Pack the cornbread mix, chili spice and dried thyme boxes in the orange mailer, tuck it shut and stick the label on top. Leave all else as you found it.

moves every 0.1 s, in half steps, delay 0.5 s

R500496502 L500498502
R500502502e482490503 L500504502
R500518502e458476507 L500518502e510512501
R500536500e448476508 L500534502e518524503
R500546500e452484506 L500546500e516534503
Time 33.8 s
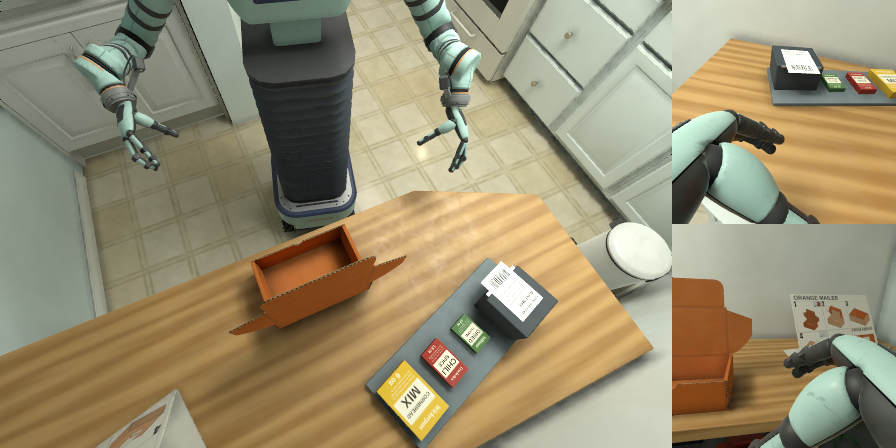C567 R407648358570567474487476404080t513490603i518589604m503590605e362659454 L560665367442565451423477560081t513510603i518411604m503411605e575665469

R500550500e460490505 L500552500e514538503
R500546502500500500500e470496502 L500546502500500500500e514536503
R500538502e476498500 L502538502e514534501
R500532504e476496498 L500530502e516530499
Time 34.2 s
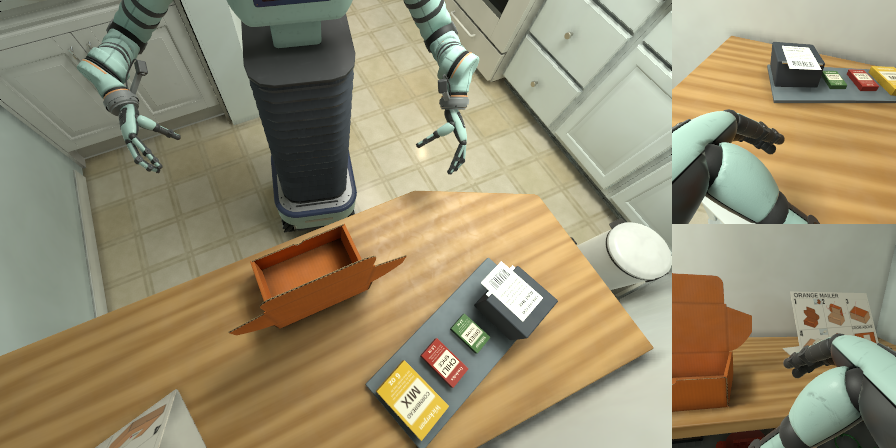C567 R407650358569567474487476404080t513490603i518589604m503590605e357656455 L560668367442565451423476560081t513510603i518411604m503411605e575666469

R500518504e478492496 L500518502e522526496
Re482484495 Le518510497
L500494502
hold
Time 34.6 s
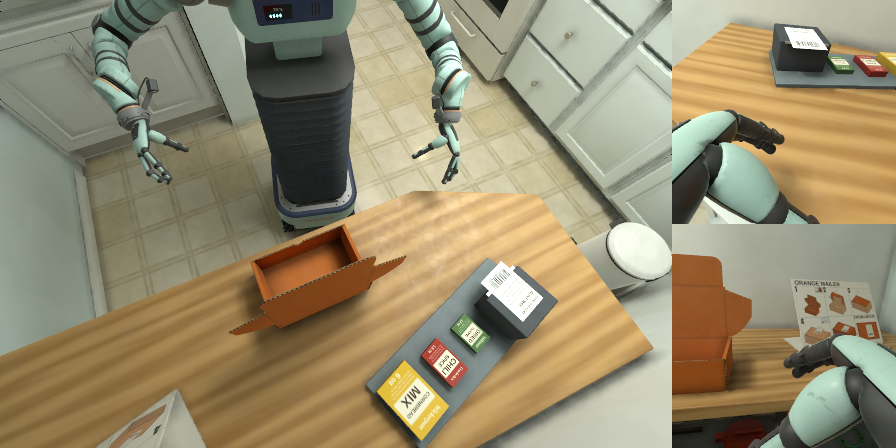C567 R407663357569567474487476404080t513490603i518589604m503590605e348654456 L560681366442565451423476560081t513510603i518411604m503411605e579674470

hold
hold
hold
Lt500503499i500496498m500498499
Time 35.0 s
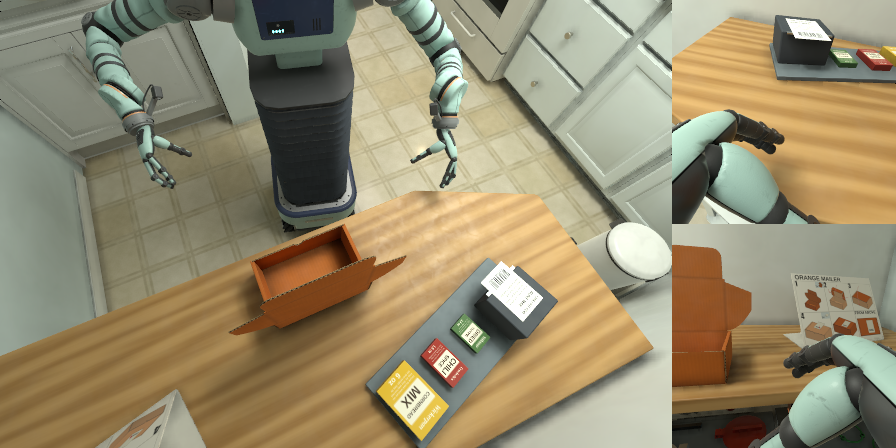C567 R407666357569567474487476404080t513490603i518589604m503590605e344652455 L561684366442565451423476560081t513510603i518411604m503411605e583679470

Lt500510495i500488494m500492496
Lt499516491i500483489m500485491
Lt499516488i500482487m500484489
Lt499511490m500490492
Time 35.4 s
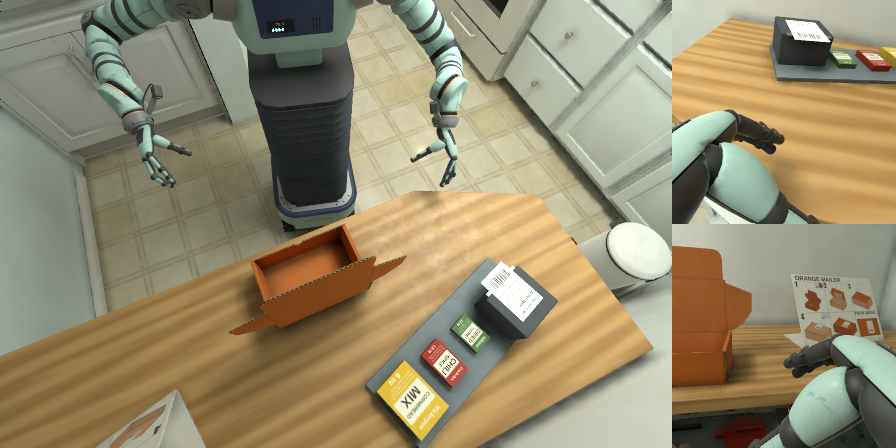C567 R407666358570567474487476404080t513490603i518589604m503590605e344652456 L560684367442565451423476560081t513510603i518411604m503411605e583679470

Lt499506494i500495494m500492494
Lt501503497i500497496
L500498502
L500500506502502500500t501498502i500504503m500504503
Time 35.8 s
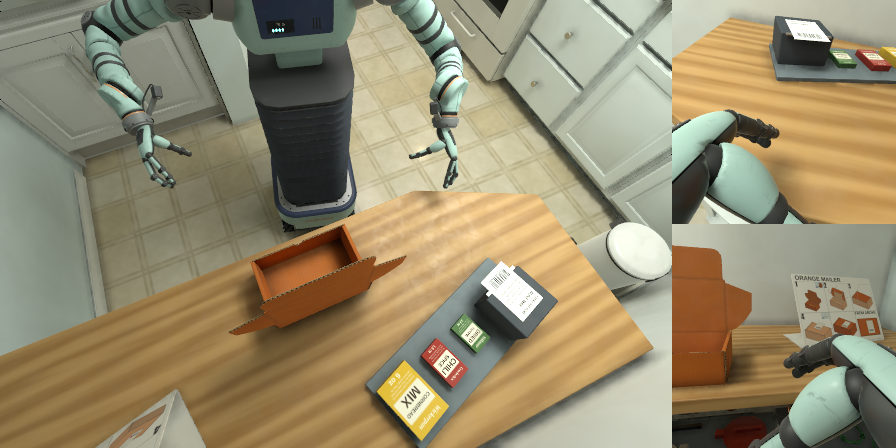C567 R407666358570567474487476404080t513490603i518589604m503590605e344652455 L560684367442565451423476560081t512523597i518399599m503400599e583679470

L500506522514510497500i500502501m500502501
L499512538528518494500t500491506i500506504m500505502
L500512550535526491500t500497503i500502502m500502502
L503508558539532489500t500494504i500504503m500504502
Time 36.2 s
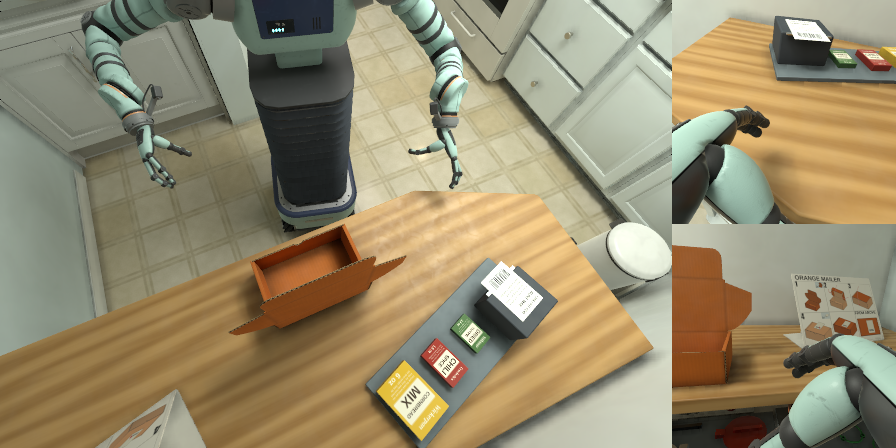C567 R407666358570567474487476404080t513490603i518589604m503590605e344652455 L560684366442565451423476560081t512531589i518391590m503390592e583679470

L507498562539538487500t500502499i500500501m500500501
L513488559535544485500t500498501i500502502m500502501
L518480553529548484500t500489506i500509504m500505502e538432493
L526472544521550482500t500502499i500499499m500499500e528442494
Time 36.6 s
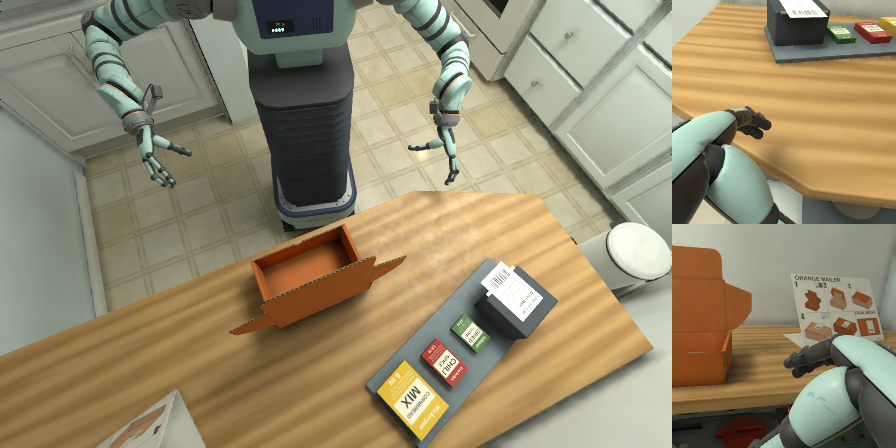C567 R407666358570567474487476404080t513490603i518589604m503590605e344652455 L560687373440573466428470563081t513526593i518395593m503393594e587675470

L535468531512552479500e522450494
L541464517502552476500e516462495
L546462502494550474500e507480493
L551460490490546471500
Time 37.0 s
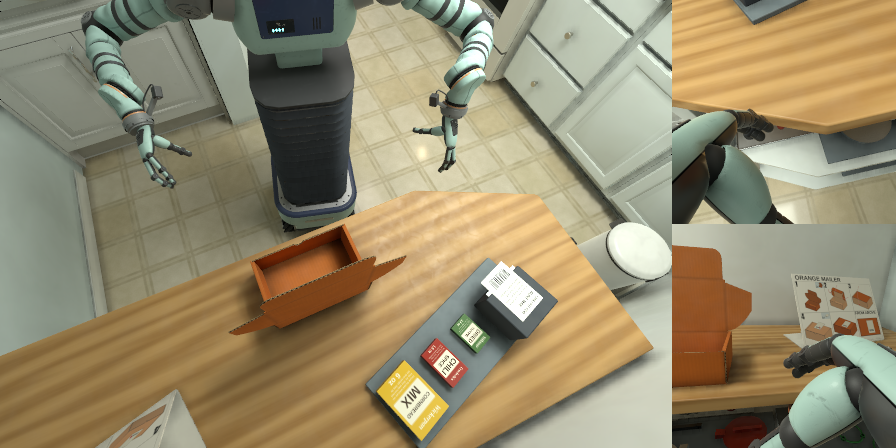C567 R407666358570567474487476404080t513490603i518589604m503590605e344652455 L562687386445583505445459573081t513524595i518397595m503396596e598659470

L552458478483542467500
L554458470477538466500
L555454464475534464500
L555452460473530462500e491524483
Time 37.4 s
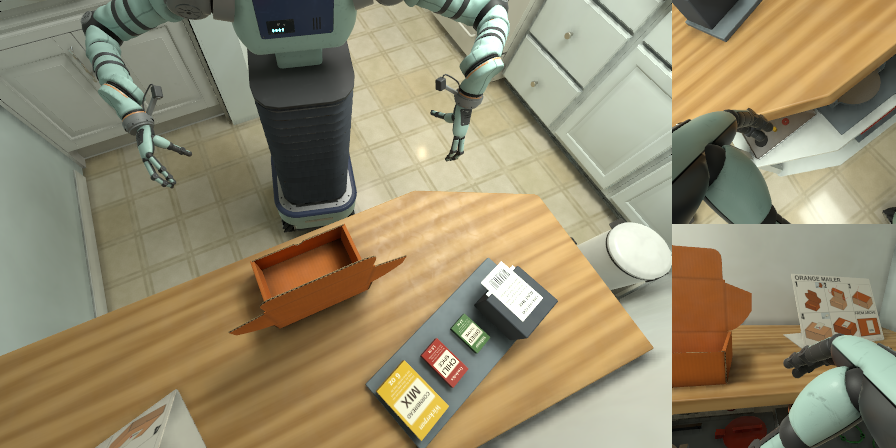C567 R407666358570567474487476404080t513490603i518589604m503590605e344652455 L571680392467590527469462587081t513526594i518396594m503394595e603648470

L551450458473526462500e488530479
L545452462475522464500
L536462471480516472500
L523474482486510481500
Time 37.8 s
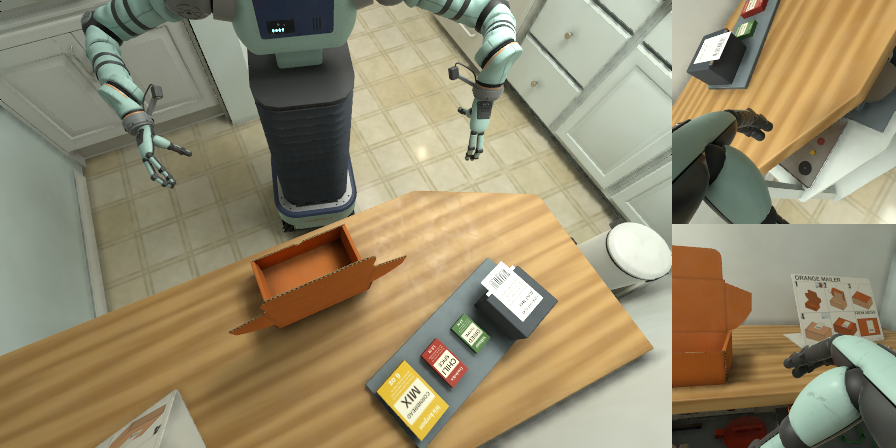C567 R407666358570567474487476404080t513490603i518589604m503590605e344652455 L584672386498598519491481598081t513527594i518395594m503394595e603648467

L509486491491504491500
hold
L500498502
hold
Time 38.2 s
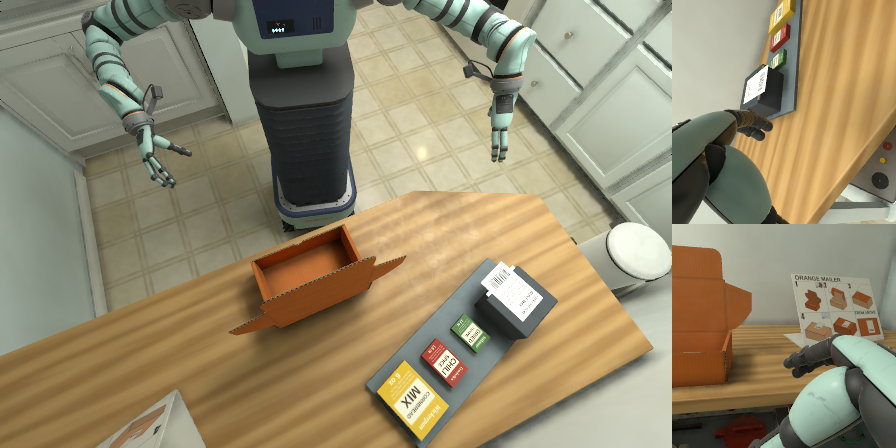C567 R407666358570567474487476404080t513490603i518589604m503590605e344652456 L595662377524597500506498600081t513527594i518395594m503394595e602652463

B500501499
B501504493
B504510482
B506518469
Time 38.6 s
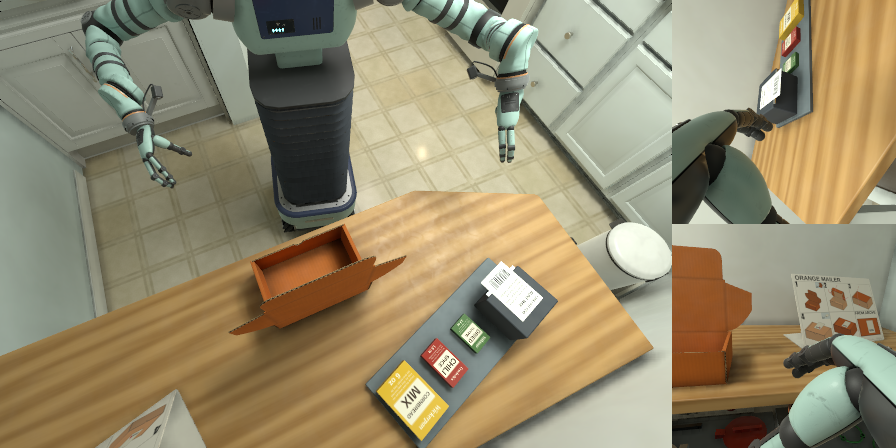C567 R407666358570567474487476404080t513490603i518589604m503590605e344652456 L598659374532594493511504599081t513527594i518395594m503394595e601654462

B508525458
L508502501 B511530449
B513535440
B514539433
B515542428
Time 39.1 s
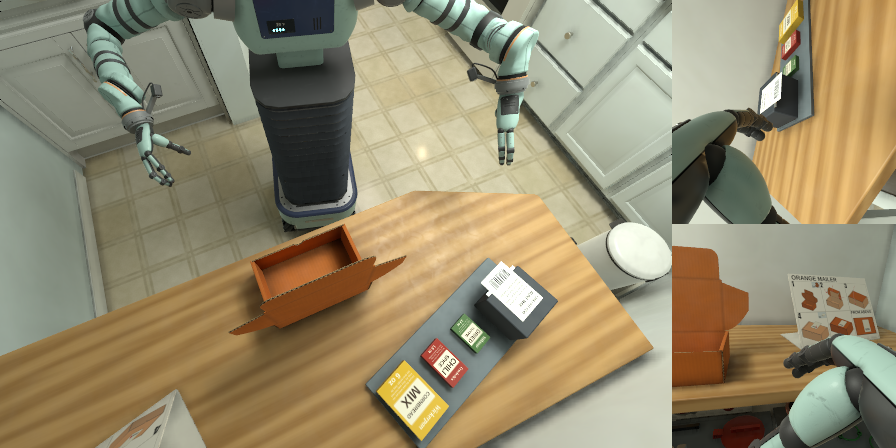C567 R406666359569567473486476404080t513490603i518589604m503590605e346652458 L597659372532594492512504599081t513527594i518395594m503394595e603654458

B516543425
B517543424
B517542426
B515540430
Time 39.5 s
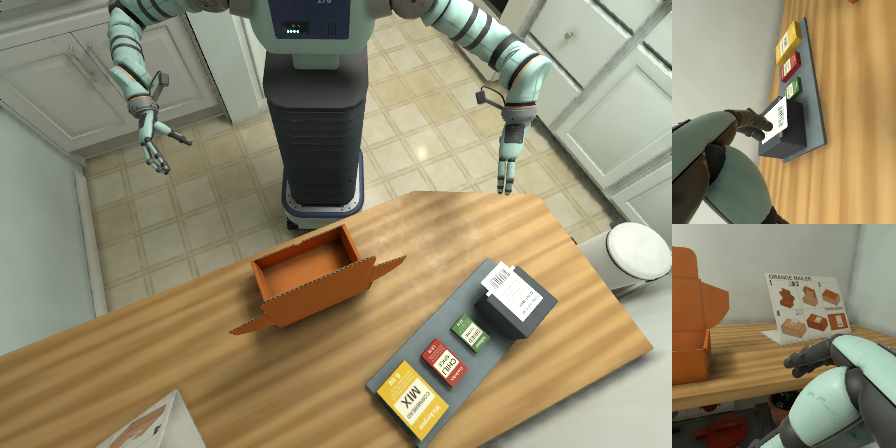C567 R403666368564567462470476408080t513490603i518589604m503590605e359652475 L595659350530594487528504596081t513527594i518395594m503394595e613654435

B513538436
B512533443
B510528452
B508522462
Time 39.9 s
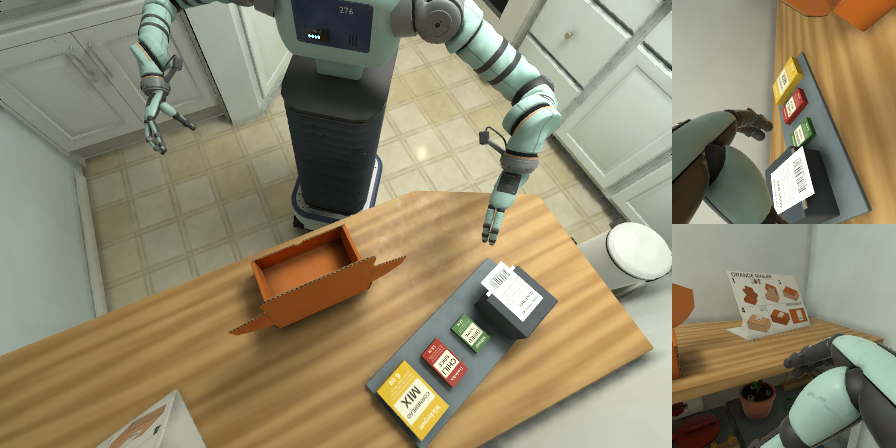C567 R402666381553567449450476417080t513490603i518589604m503590605e382652495 L584659320526594480549504587081t513527594i518395594m503394595e621654399

L496494504 B505515474
B502508486
hold
hold
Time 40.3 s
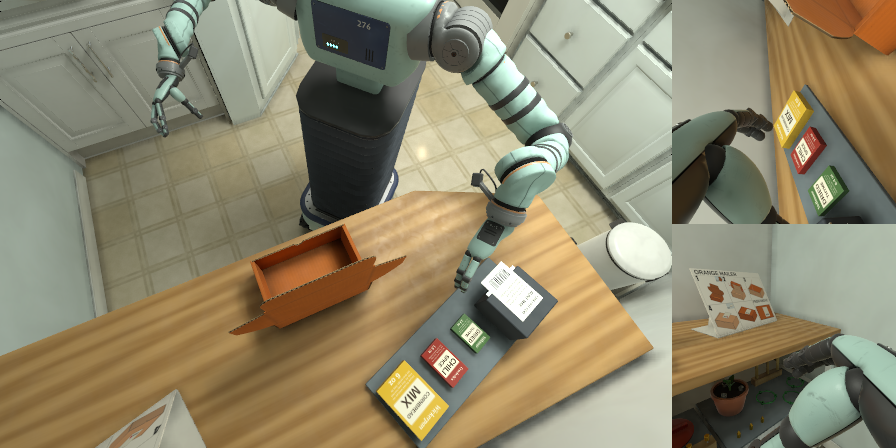C567 R403666391542567439435476428080t513490603i518589604m503590605e406652508 L569660295522595476566504575081t513527594i518395594m503394595e621654366

hold
hold
hold
hold
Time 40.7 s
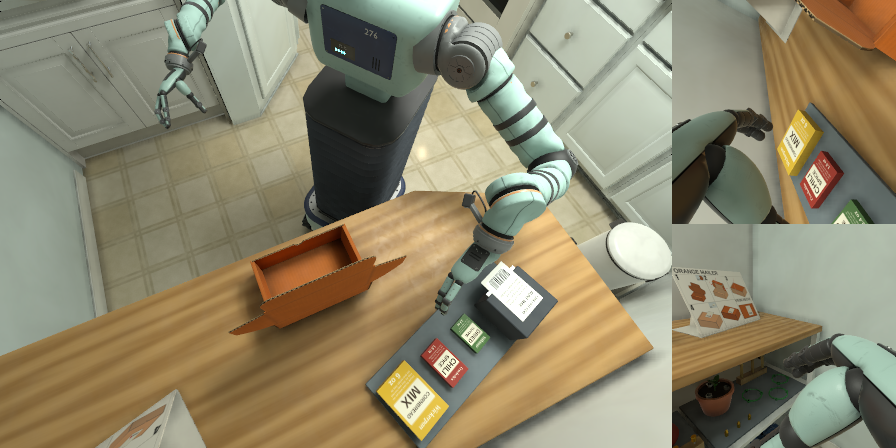C567 R403666396537567436429476434080t513490603i518589604m503590605e418652512 L561660286520595474572504569081t513527594i518395594m503394595e619654352

hold
hold
hold
hold
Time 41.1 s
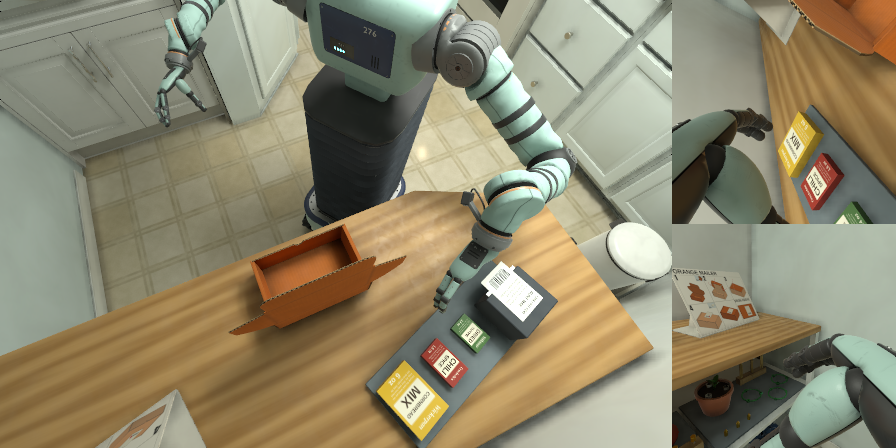C567 R403666397537567436429476434080t513490603i518589604m503590605e418652512 L560659287520594474572504569081t513527594i518395594m503394595e619654352

L492510479
L484522453
L477530436
L472536424e441524465
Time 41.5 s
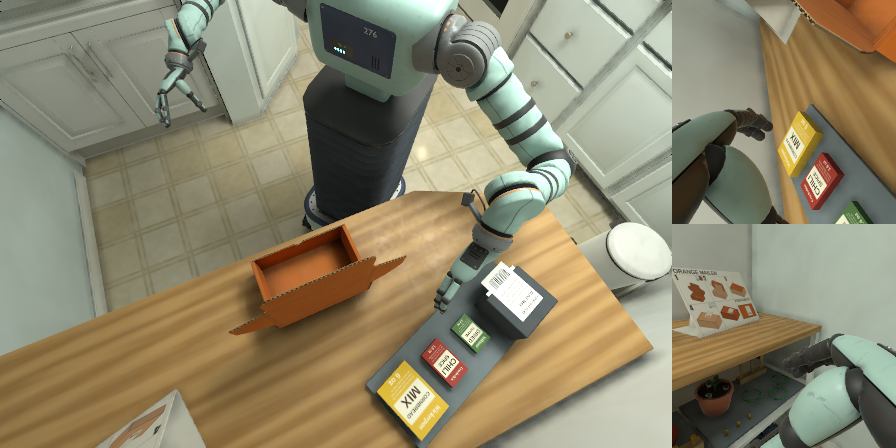C567 R403666397537567436429476434080t513490603i518589604m503590605e418652512 L561659286520594474572504569081t513527594i518395594m503394595e619654352

L472540420e435524465
L470540420
L470538420
L472538420
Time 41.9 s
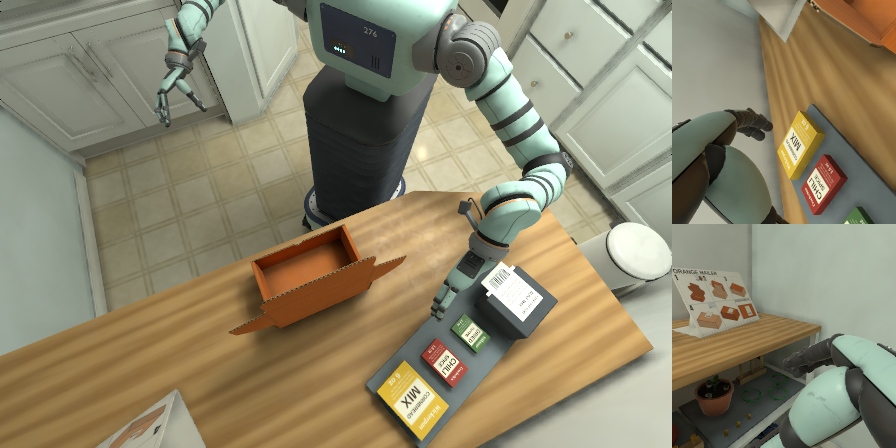C567 R403666397537567436429476434080t513490603i518589604m503590605e417652512 L559662281520595474572504569081t513527593i518395594m503394595e616655350

L472540420
L472540420
L472536424
L475532432
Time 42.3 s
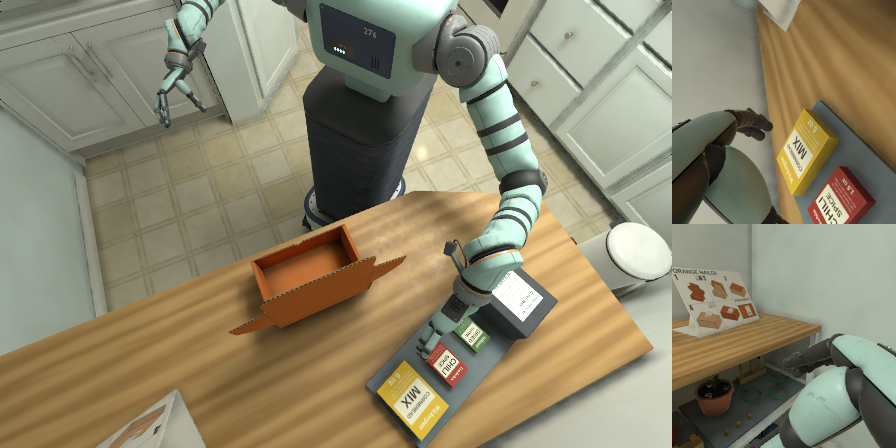C567 R403666396537567436429476434080t513490603i518589604m503590605e418652512 L553670266520595475572503570081t513527593i518395594m503394595e602659342

L482524449498500498500
L489514469
L495504486
hold
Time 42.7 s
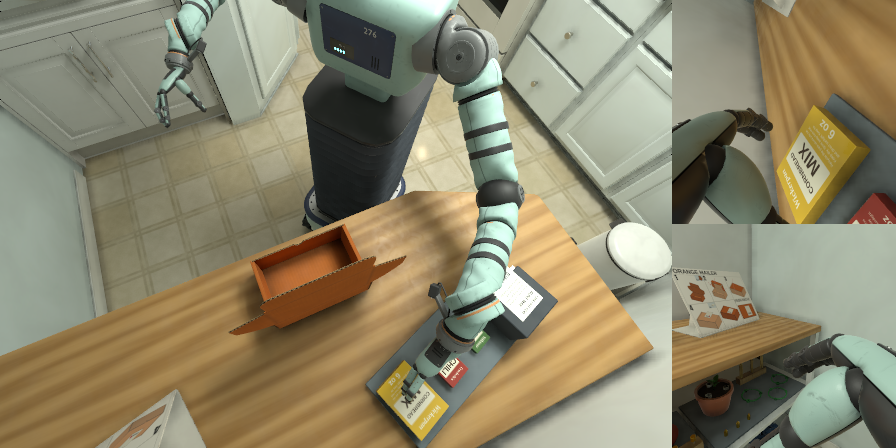C567 R403666397537567436429476434080t513490603i518589604m503590605e418652512 L546681246520595475572503569081t513527593i518395594m503394595e587658334

hold
hold
hold
hold
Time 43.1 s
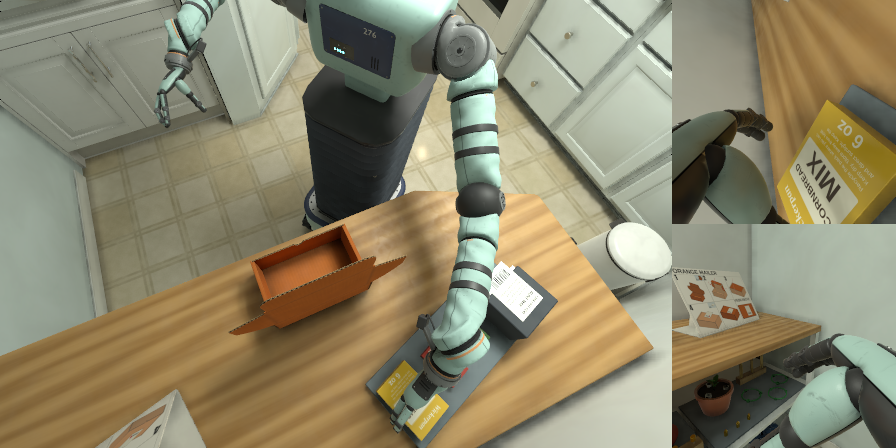C567 R403666396537567436429476434080t513490603i518589604m503590605e418652512 L541687234520595475572503569081t513527593i518395594m503394595e574651328

L500496502
L502494502
L502494502
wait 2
L500516506t500497502i500502502m500504503
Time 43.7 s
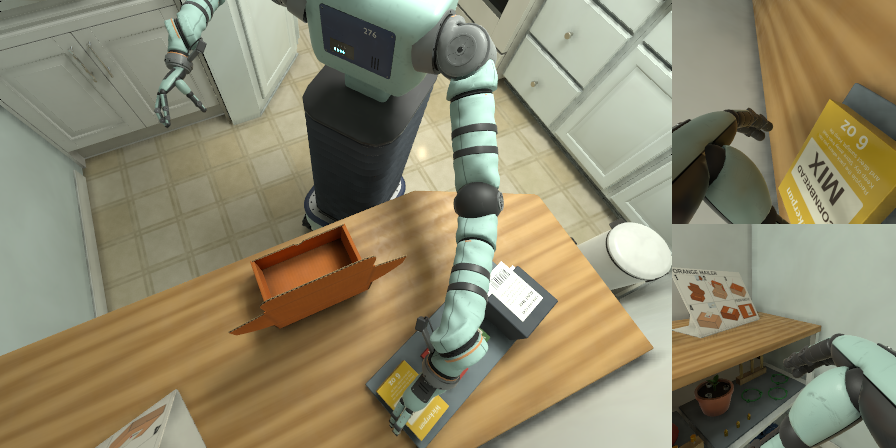C567 R403666397537567436429476434080t513490603i518589604m503590605e418652512 L541687233521594474572503569081t513527593i518395594m503394595e574651328

L501536510500498502500t500493505i500507505m500509506
L503542508t500488507i500512508m500513508
L502538504i500512508m500513507
L502528502i500512506m500513504
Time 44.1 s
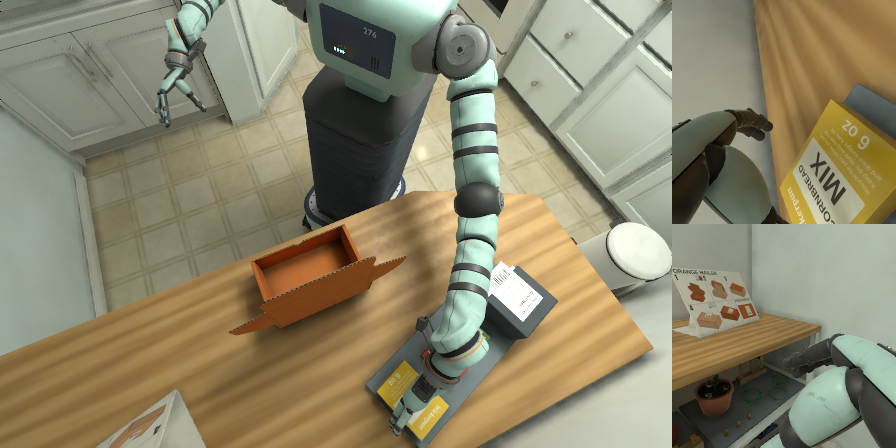C567 R403666397537567436429476434080t513490603i518589604m503590605e418652512 L541687233521594474572503569081t513527593i518395594m503394595e574651328

L500516502t500496502i500513504m500512502
L502510504t500496503i500502501m500498500
Lt500499501m500502501
Lt501496500i501507502m501506501
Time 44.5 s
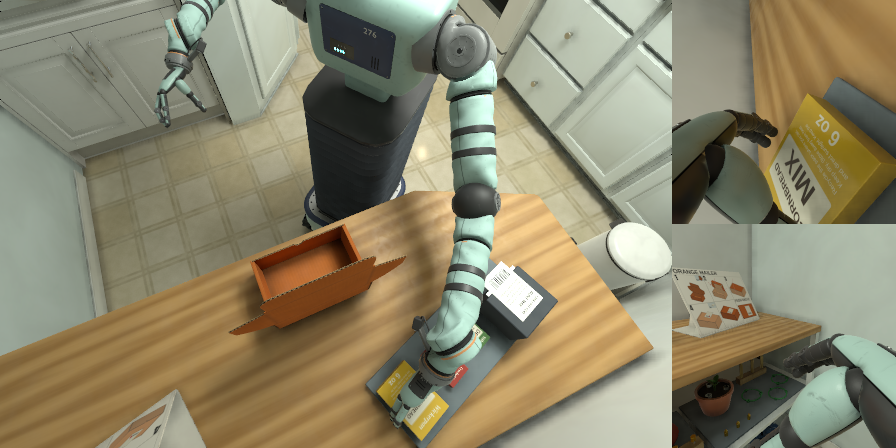C567 R403666397537567436429476434080t513490603i518589604m503590605e418652512 L541695234520595475571504570081t512518599i518404600m503405602e574654329

Lt503498500m500506501
Li501509503m500505501
Li501505502
Li501505502
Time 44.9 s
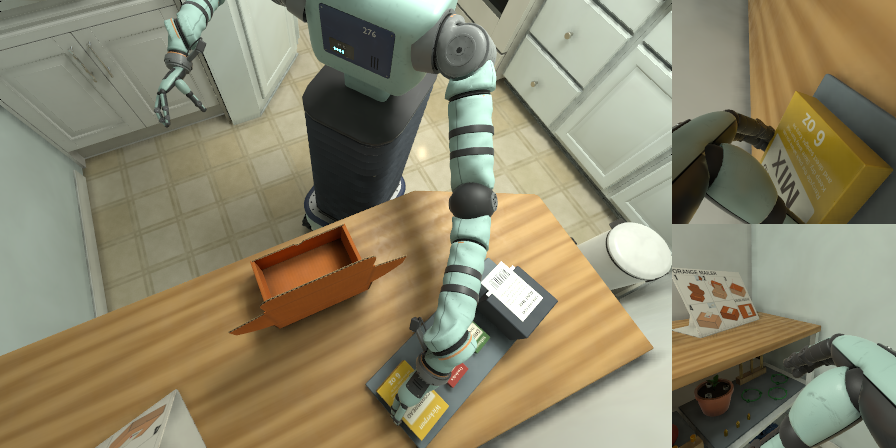C567 R403666397537567436429476434080t513490603i518589604m503590605e418652512 L540697234519595474571505570081t512514602i517408603m503411605e572654329

Lt500498500i501507502m500504500
Lt500497501i501508503
Lt500496501i501508503m500504500
Lt500495502i501508503m500504501
